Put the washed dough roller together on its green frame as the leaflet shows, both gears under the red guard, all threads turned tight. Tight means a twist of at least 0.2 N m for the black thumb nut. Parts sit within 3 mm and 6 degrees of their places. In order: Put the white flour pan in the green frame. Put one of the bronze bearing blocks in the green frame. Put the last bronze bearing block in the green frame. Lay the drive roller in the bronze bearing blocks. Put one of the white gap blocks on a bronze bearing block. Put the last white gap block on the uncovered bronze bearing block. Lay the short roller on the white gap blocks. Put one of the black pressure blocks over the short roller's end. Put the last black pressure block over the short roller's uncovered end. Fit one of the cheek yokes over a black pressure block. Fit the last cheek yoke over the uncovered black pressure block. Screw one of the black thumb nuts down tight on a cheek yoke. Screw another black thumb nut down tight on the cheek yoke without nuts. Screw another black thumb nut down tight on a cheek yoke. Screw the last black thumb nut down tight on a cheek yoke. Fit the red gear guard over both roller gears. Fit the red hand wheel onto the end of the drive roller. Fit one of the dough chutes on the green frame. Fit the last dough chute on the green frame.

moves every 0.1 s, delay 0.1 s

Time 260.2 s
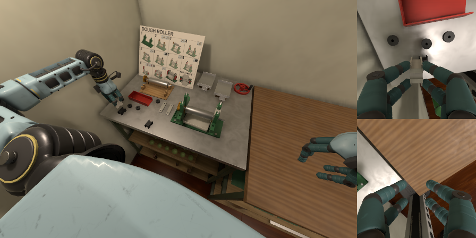C556 R597587271500600500552500414032t519476631i519524631m481524631r481475631e623549201 L418618360500600500582500442017t519516630i519483631m481484631r481517631e387557289 E529556

L578469488500494500500
L581468487500494499500
L581468487500494499500
L581469487499494499500
L581469487499494499500e536473544
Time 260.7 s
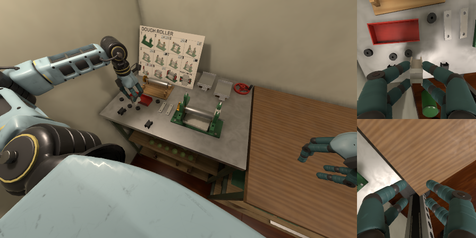C556 R597587271500600500552500414032t519476631i519524631m481524631r481475631e623549201 L445608356499600501586501448017t519516630i519483631m481484631r481517631e392552300 E529556

L582469487499494499500
L582468487500494499500
L581467487500494499500
L581468487500494499500
L577470487500494499500e560470529
